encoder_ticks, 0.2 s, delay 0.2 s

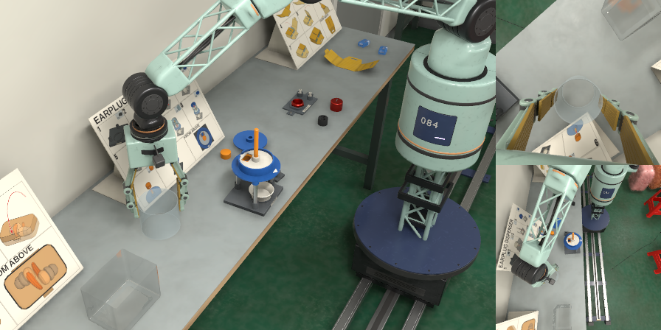R joints 29 65 57 0 58 -74, 929 -501 77, 0 0 -100, 71 -71 0, 106. Torso joints 144. Base. Camera 1810 303 1141, -67 -40 -62, -52 86 0
2380,2785,2702,2049,2705,1204,106,144,0,0,2048

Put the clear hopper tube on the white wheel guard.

2379,2729,2733,2049,2729,1205,95,144,0,0,2048
